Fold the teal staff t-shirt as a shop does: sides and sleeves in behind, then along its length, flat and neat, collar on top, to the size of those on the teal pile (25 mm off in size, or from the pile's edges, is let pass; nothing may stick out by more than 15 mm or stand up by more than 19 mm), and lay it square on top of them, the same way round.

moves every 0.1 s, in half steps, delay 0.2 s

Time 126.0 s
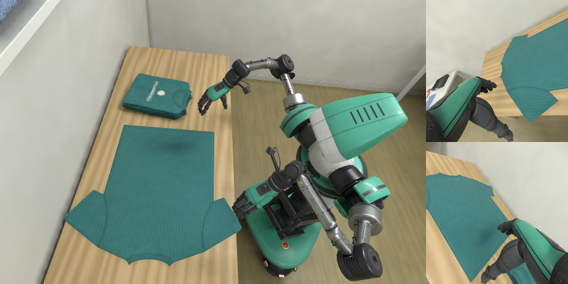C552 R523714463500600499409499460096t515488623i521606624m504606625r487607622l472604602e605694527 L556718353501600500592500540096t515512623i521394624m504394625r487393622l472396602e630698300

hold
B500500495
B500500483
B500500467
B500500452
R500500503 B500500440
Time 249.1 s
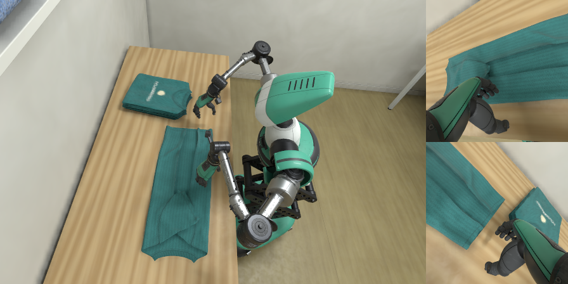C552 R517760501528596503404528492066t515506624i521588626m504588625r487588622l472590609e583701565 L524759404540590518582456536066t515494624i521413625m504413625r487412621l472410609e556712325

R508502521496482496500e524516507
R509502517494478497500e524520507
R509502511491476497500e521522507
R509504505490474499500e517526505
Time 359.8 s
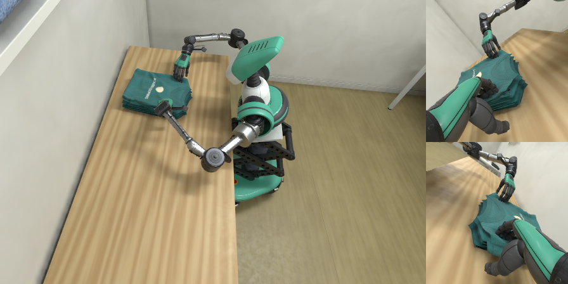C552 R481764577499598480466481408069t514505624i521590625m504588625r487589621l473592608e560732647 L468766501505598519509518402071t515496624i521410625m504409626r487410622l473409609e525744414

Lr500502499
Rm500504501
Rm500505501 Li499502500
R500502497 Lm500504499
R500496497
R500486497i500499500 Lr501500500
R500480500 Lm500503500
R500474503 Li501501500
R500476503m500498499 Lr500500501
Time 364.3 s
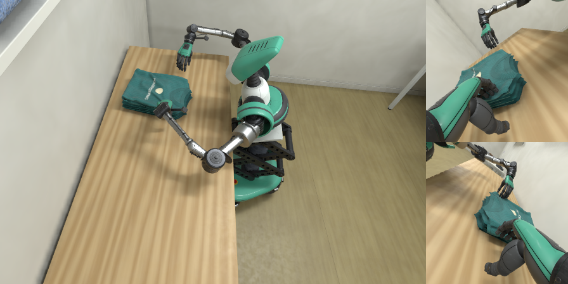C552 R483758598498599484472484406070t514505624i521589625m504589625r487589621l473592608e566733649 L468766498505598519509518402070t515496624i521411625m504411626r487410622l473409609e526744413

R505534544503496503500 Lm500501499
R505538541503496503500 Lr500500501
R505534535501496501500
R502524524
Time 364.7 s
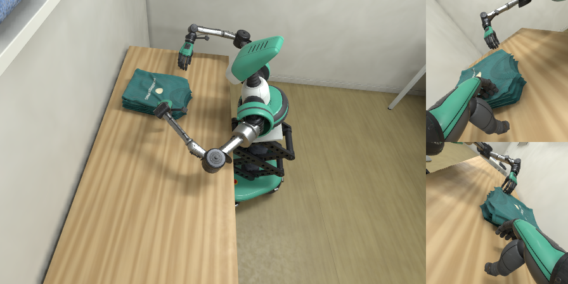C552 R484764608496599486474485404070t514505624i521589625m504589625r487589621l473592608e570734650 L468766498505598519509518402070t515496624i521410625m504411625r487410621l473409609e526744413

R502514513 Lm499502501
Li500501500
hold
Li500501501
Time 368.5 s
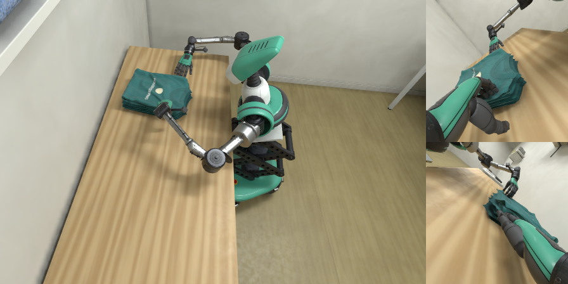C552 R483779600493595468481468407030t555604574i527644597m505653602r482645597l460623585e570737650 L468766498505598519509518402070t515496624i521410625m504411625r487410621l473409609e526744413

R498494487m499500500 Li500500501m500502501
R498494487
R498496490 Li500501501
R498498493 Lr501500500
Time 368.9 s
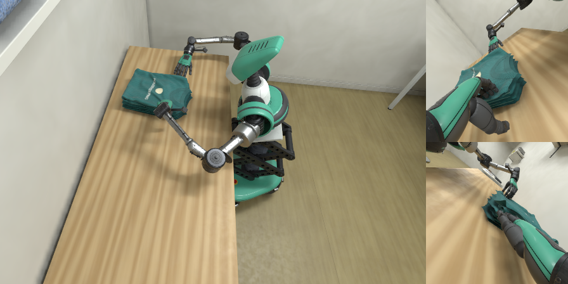C552 R482778597493595468480467408030t555604574i527644597m504654602r482645597l460623585e569737649 L468766498505598519509518402070t515496624i521410625m504411625r487410621l473409609e526744413

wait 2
Li500500499
hold
R500500497m501500500
R498500496 Lm501501501r499500501
R498502493
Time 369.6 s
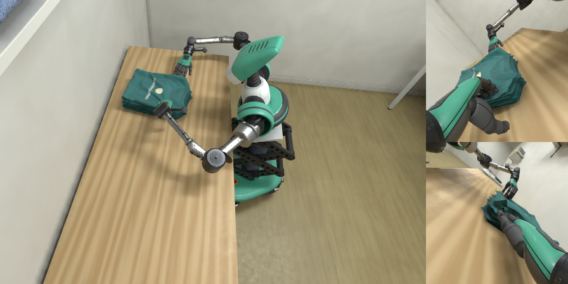C552 R482777596493595468480467407030t555604574i527644597m504653602r482645597l460623585e569737649 L468766498505598519509518402070t515496624i521411626m504411625r488410621l473409609e526744413

R498504493m500500501 Lr499501500
R500504492
R498502490
R498502490m500500499 Lm500501500
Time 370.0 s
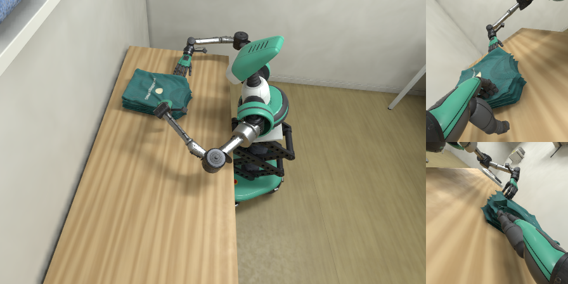C552 R482777595493595468480467408030t555604574i527644597m505654601r482645597l460623585e568737649 L468766498505598519509518402070t515496624i521411625m504411626r487410622l473409609e526744413

R498502490
R498502490m500501498
R497502489m500501498 Lm500501500
R498502487
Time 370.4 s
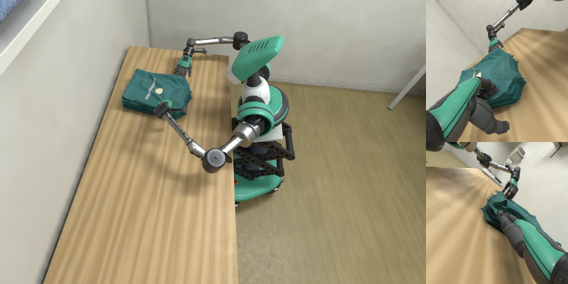C552 R481778593493594468480467408030t555604574i527644597m504654602r482645597l460623585e568738649 L468766498505598519509518402070t515496624i521411625m504411626r487411622l473409609e526744413

R498502487m500501497 Lr500499500
Rm500501497 Lm500501500
R498502496m500501496 Lr501499500
R500502497
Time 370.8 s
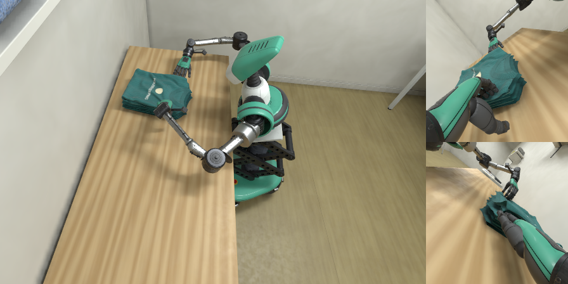C552 R481778591493594468480467408030t555604574i527644597m504654602r482645597l460623585e567738649 L468766498505598519509518402070t515496624i521411625m504411625r487411622l473409609e526744413

Rm500502495
Rm500500498r500499501
Rm500500499
Rm500500501
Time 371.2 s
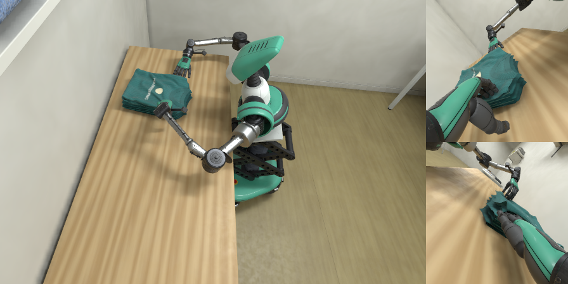C552 R481778590493594468480467408031t555604574i527644597m504655598r482645597l460623585e567738649 L468766498505598519509518402070t515496624i521411625m504411625r488410622l473409609e526744413

Rm500501501r501499501 Li500500501r500501500
Ri499499500 Lr499501500
R499498499m500497505r501499502
R500496500
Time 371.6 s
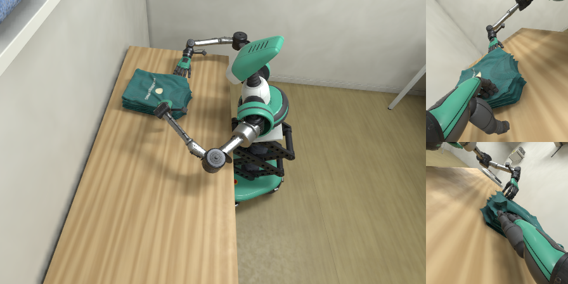C552 R481778590493594468480467408031t555604574i527644597m504656598r482645597l460623585e567738649 L468766498505598519509518402070t515496624i521410626m504411625r488410622l473409609e526744413

R500492500m500497505
R500490500r500499501
R500488500 Li500500499
R500488503i501500500m500501498r499501499
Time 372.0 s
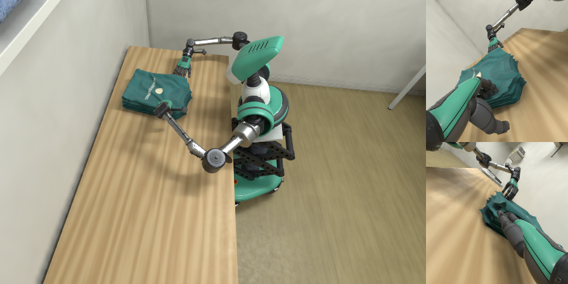C552 R481777590493595468480467408029t555604574i526643597m504653602r483644598l460623585e567737649 L468766498505598519509518402070t515496624i521411626m504411625r487410622l473409609e526744413

R500490503m500503496
R500492506m500502497
R500494508m500499500
R503496514m500499501 L501502501
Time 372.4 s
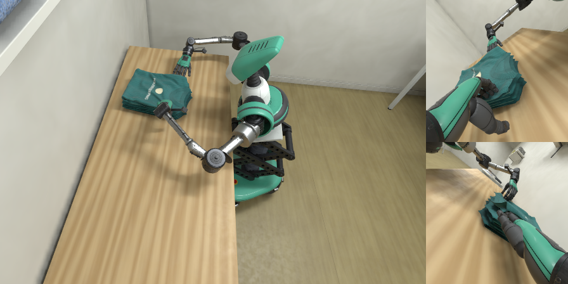C552 R481775591493595468481468407030t555604574i527643597m504654601r482645598l460623585e567737649 L468766498505598519509518402070t515496624i521411625m504411625r487410622l473409609e526744413

R506498520
R506498525 L500502503
R505498527 L502502504m500501500
R505498527 L502502504r501500500
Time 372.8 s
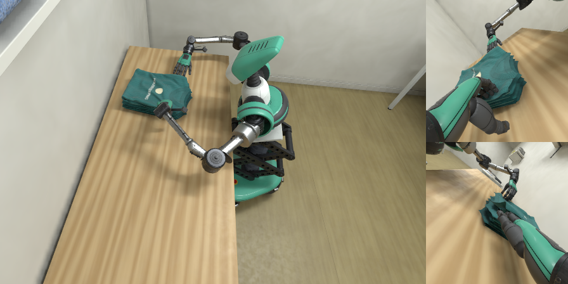C552 R482774594493595468480468407029t555604574i527643597m504654602r482645598l460623585e568737649 L468766498505598519509518402070t515496624i521411625m504411625r487410622l473409609e526744413

R505498527
R505496530 L500502503m500499500
R505496530 L502502504i500500501r500499500
R505496530 Lm500498501
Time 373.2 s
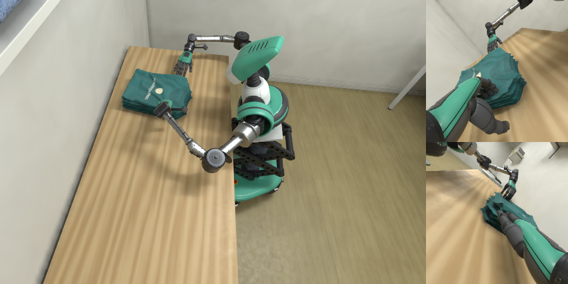C552 R483774600493595468481467407029t555604574i527643597m504654602r482645598l460623585e570737650 L468766499505598519509518402069t515496624i521411625m504412625r488411622l473409609e526744413

R505496530
R505496532 L500502503
R506496531 Li501499500r499499500
R506496528 L502504504m500498501
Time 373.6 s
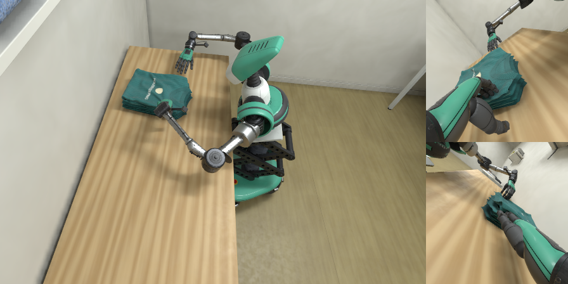C552 R483773605493595468480467407029t555604574i527643597m504654602r482645598l460623585e571737650 L468766499505598519509518402069t515496624i521411626m504412625r488410622l473409609e525744413

R505496524
R502496518 Li500499499m500497500
R502498513 Lm500497500
hold
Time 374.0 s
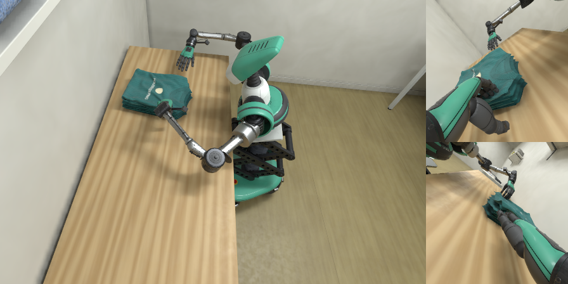C552 R485772612493595468481467407029t555604574i527643597m504654602r482645598l460623585e572737650 L468766499505598519509518402069t515496624i521411626m504412625r487410621l473409609e525744413

R500500503 Li500499500r500501500
Lm500497501
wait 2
R499490499501500499500
R496478496504500498500
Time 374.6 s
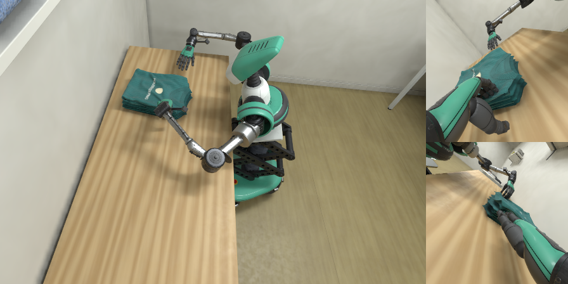C552 R485772613493595468481468407029t555604574i527643597m504654602r482645598l460623585e572737650 L468766499505598519509518402070t515496624i521410625m504411625r487410621l473409609e525744413

R491462495507500498500
R490454493510500498500
R490450493510500498500e480484498
R490450493510500498500e479480496
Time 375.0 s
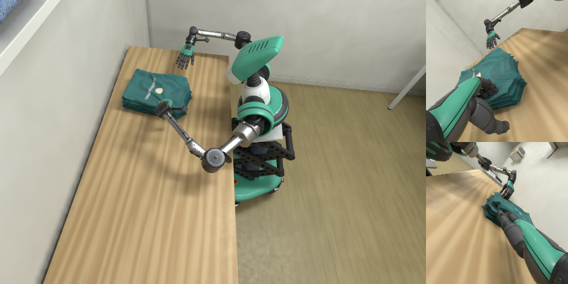C552 R484769612494595470480469407029t555604574i527643597m504654602r482645598l460623585e571736650 L468766499505598519509518402070t515496624i521410625m504411625r487410621l473409609e525744413

R487448493511500497500
R487450493511500497500
R490458493508500500500 Lm500497500r501501501
R494472497506500500500 Li500501500
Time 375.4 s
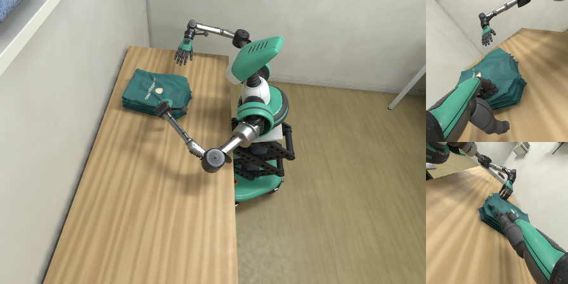C552 R482759611495597477480477405029t555604574i527643597m504654602r482645598l460623585e567733649 L468766499505598519509518402070t515496624i521410625m504411625r487410621l473409609e525745413

R499484499
R499494499501500499500
hold
Lr500500499
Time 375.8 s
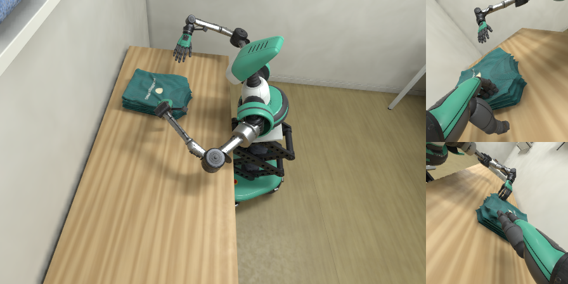C552 R481751610496598483480482404029t555604574i527643597m504654602r482645598l460623585e564731648 L468766499505598519509518402071t515496624i521411625m504410625r488410622l473409609e525744413

hold
Lm500499501r499500499
Li500500501
hold
R501502499
R501504496499502501500
R503510489496502502500 Lr500500501
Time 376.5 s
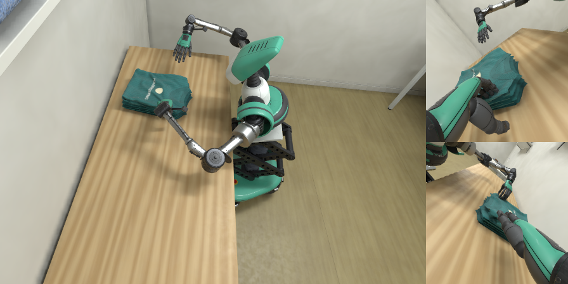C552 R481751610496598483480483404029t555604574i527643597m504654602r482645598l460623585e564731648 L468766499505598519509518402070t515496624i521411626m504410625r487410621l473409609e525744413

R505516477493502502500 Li500500499
R506524467490502502500
R509530459487502502500
R512534456486502503500 Lm501499500
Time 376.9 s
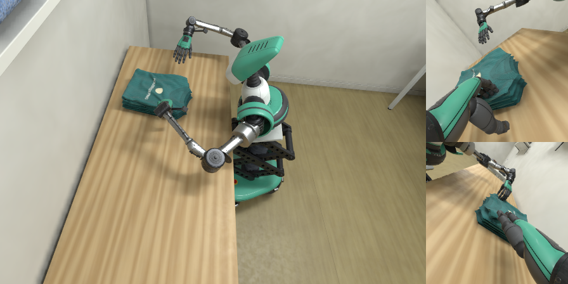C552 R481753608495598481479480404029t555604574i527643597m504654602r482645598l460623585e565732648 L468766500505598519509518402070t515496624i521411626m504410626r487410622l473409609e525744413

R510538455485502505500
R509538456486502503500
R508538460486502503500
R506536467489502503500 Lm500500501r500500499
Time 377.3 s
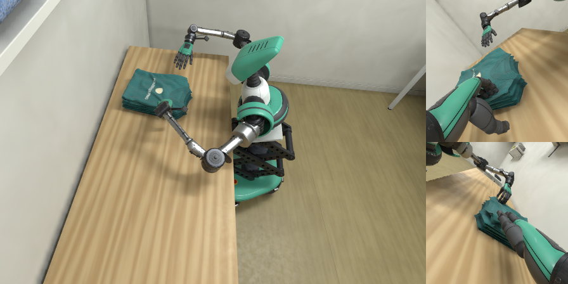C552 R483759600493596473478472406029t555604574i527643597m504654602r482645598l460623585e569735650 L468766500505598519509518402070t515496624i521411625m504410625r487410622l473409609e525744413

R504536473489500503500
R502534477489500503500
R502532480492500503500
R503528486493500502500
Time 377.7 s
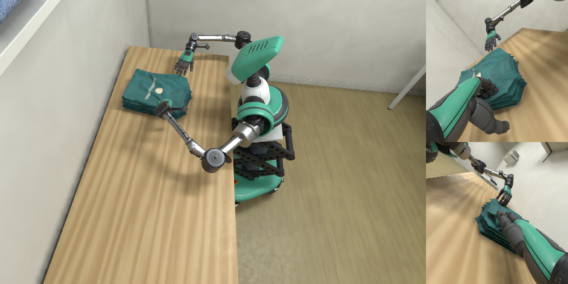C552 R484767591491593464478463410029t555604574i527643597m504654602r482645598l460623585e572737650 L468766500505598519509518402070t515496624i521411625m504410626r487410621l473409609e525744413

R501524490 Lm500499500
R500522497 Lm500500499
R500518500 Lr500500501
R500516503
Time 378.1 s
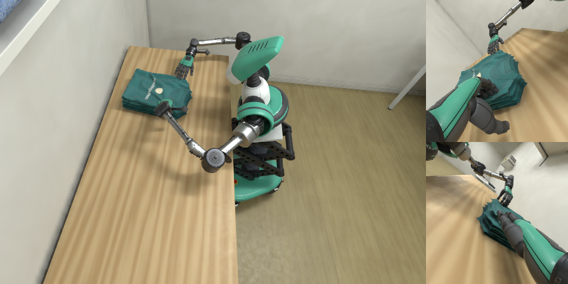C552 R484773587490591459478458412029t555604574i527643597m504654602r482645598l460623585e572738650 L468766500505598519509518402070t515496624i521411625m504410626r487410621l473409609e525744413

R502514504 Lm500500501
R502512504
R502510504r500499500
R502510504m500498502r501499500
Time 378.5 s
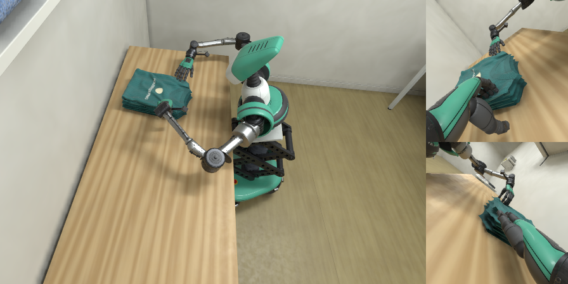C552 R484777588490591459478457412030t555604574i527643597m504654601r482646597l460623585e572739650 L468766500505598519509518402070t515496624i521411625m504410625r488410622l473409609e525744413

R500512506m500497503
R500510506m500497504
R500510506m500496505 Li500499501m501501501
R502508507i499500501 Lr500500499
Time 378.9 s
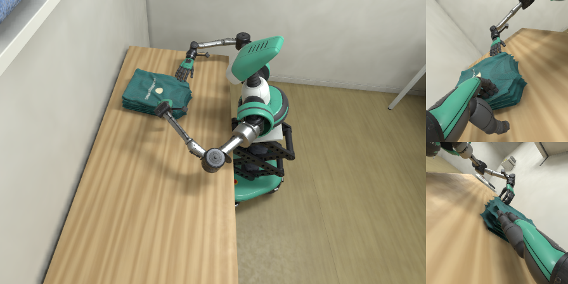C552 R484778589489590458478457412030t555604574i527643596m504655599r483646595l460623585e572739650 L468766500505598519509518402070t515496624i521411625m504410625r488410622l473409609e525744413

R500508506r499497503
R500506506m500495505r499497504
Rm500495506 Lm500501500
Rr500497504 Li500500499
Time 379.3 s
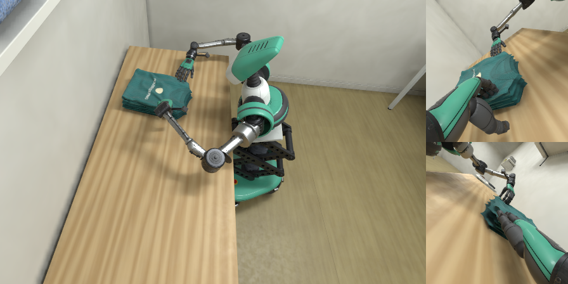C552 R485779589489590458479457412031t555604574i527644596m504655600r483646595l460623585e573739650 L468766499505598519509518402071t515496624i521410626m504410626r488410621l473409609e525744413

Rm500494507r500496504
Rr500496505
Ri499498502 Lr500500501
Rm500494507
Rr499496504 Li500501500
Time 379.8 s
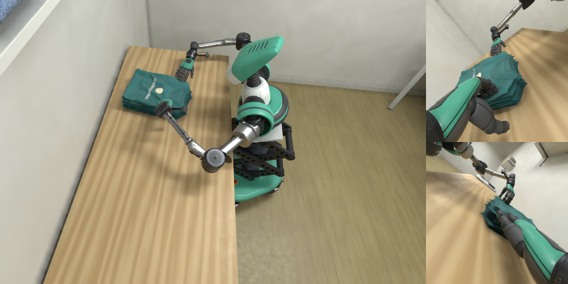C552 R485779590489590458479456412031t555604574i527644596m504655601r483646596l460623585e573739650 L468766500505598519509518402070t515496624i521410625m504410625r488410621l473409609e525745413

Rm500493507r499496504
Ri500499501
hold
Rr500496504
Lr500501499
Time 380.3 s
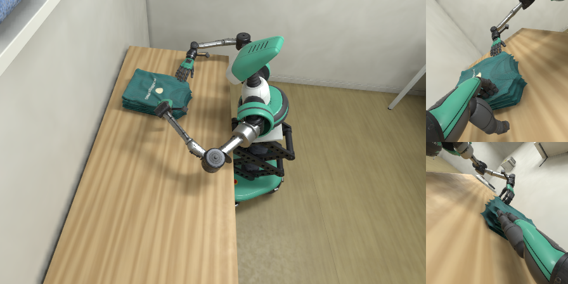C552 R485779590489590458479456413030t555604574i526643597m504654602r482645597l460623585e573739650 L468766500505598519509518402070t515496624i521411625m504410625r488410622l473409609e525745413

hold
Lm501502500
R500506503m499494507 L500500500
R500502503 L500498500i501500501
R500496503 L500494500
R499490501 L500488500i500501500m500501500r500500501
R500482500i500501500 L500480500i499500500
